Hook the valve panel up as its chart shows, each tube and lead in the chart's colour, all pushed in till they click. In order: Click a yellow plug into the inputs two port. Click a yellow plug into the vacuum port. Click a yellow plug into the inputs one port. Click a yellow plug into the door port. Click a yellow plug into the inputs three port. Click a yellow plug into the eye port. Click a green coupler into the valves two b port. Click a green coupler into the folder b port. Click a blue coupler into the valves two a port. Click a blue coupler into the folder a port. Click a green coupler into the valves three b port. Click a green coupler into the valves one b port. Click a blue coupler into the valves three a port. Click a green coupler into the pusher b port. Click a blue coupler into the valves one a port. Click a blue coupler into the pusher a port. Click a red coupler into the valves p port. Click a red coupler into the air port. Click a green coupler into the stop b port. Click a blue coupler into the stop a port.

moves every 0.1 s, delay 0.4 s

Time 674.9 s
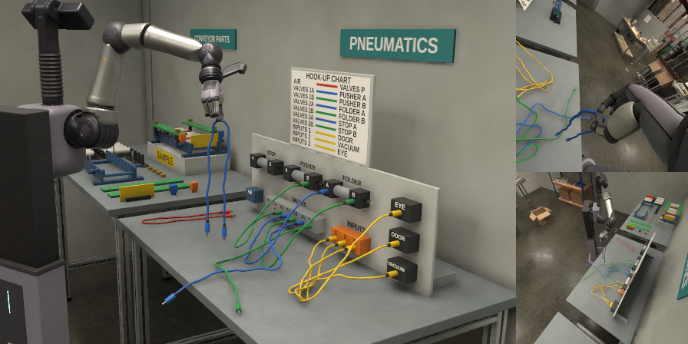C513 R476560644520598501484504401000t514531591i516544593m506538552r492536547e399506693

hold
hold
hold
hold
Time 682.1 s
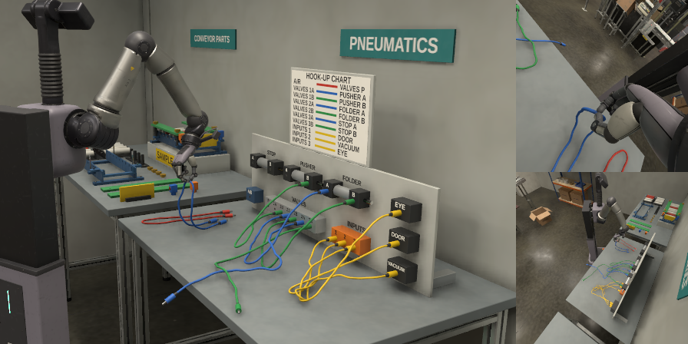C513 R446619697525597494426515435000t514531591i516544593m506538553r492537547e415513699

R484533484497501504500t504522484i505479481m500500499e530524501
R484533484496500504500t503518488i504482486r500500499e530526503
R485533485496500504500t503514491i503486489e529529506
R486533484497500504500e528531506
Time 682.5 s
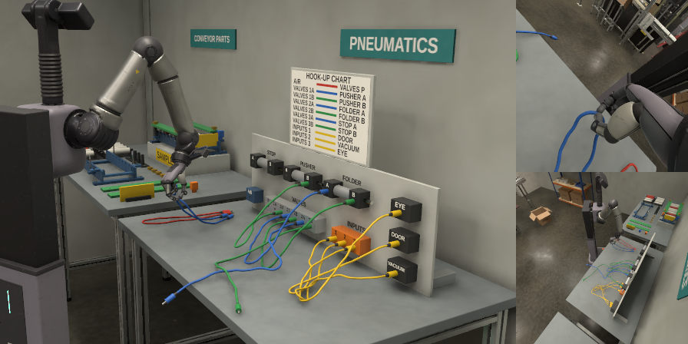C513 R439631690523597492423513437000t514531592i516544593m506538553r492537547e423519701

R486532485497501504500t503515490i504485488e526532503
R486529486497501504500t503518489i504483486m500500501r500500501
R488523488497501503500t503517489i504484487
R492517492t502514492i503486490
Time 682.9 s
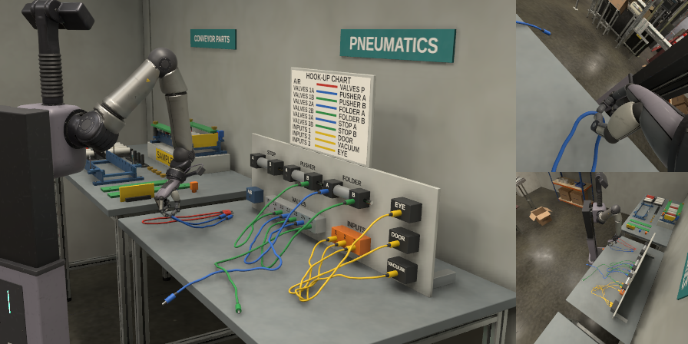C513 R434643685518598488423507437000t514531592i516544593m506538552r492537546e433528702

R495509496499500501500
hold
R498500499i503486489
hold
